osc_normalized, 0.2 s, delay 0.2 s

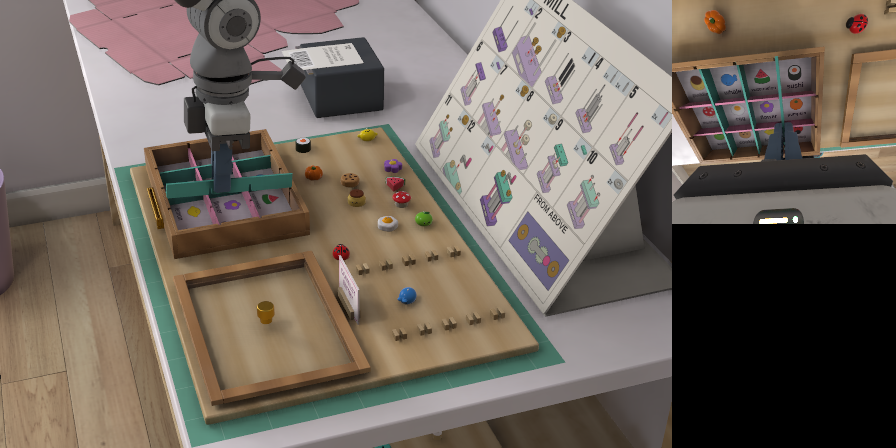R 515 80 79, -8 0 -100, -4 -100 0, 2. Base. Camera 281 -1076 795, 26 79 -56, 95 -32 -1

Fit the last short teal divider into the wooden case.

[-0.002, 0.008, -0.023, -0.002, -0.007, 0.000, 0.94, 0.000, 0.000, 0.000]
